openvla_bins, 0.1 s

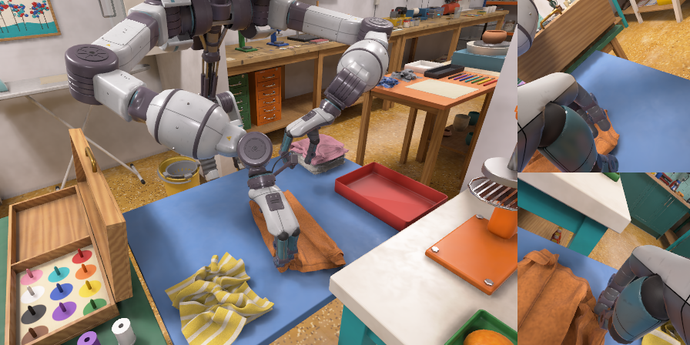R 55 194 753, 4 88 48, 31 45 -84, 0, tips 19 55 150, 29 66 154, 5 66 153. L 125 -40 986, -1 87 49, 96 -12 24, 37, tips 21 -29 153, 30 -87 155, 6 -87 155. Base. Camera 585, -5 -86 -51

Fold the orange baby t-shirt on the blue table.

128 129 127 128 128 128 0 127 118 133 128 136 132 128 132 130 128 128 128 128 128 128 80 128 128 128 128 128 128 128 128 128 128 128 128
